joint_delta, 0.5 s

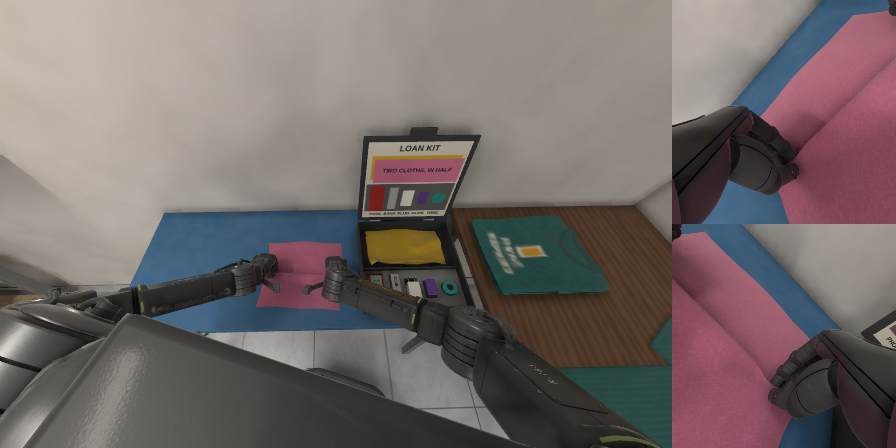R joints 38 -1 -92 66 1 -55 76, 429 124 12, 2 0 -100, 94 33 2, 0, tips 13 32 103, 18 44 105, 3 45 105, -10 40 102, -23 42 92. L joints 2 55 -50 100 -5 -42 79, 387 304 12, 2 0 -100, -99 -13 -1, 0, tips 13 -33 103, 18 -46 105, 3 -46 104, -11 -42 102, -23 -44 92. Torso joints 867. Base. Head 16 54. Camera 121 21 747, 56 16 -81, 28 -96 0

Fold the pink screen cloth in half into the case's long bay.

R507515507547511467489499t500507498i500496498m500498499r500500500l500500500 L499522503538520478495499t500494498i499506498m500502500r500501500l500501500 B500500500
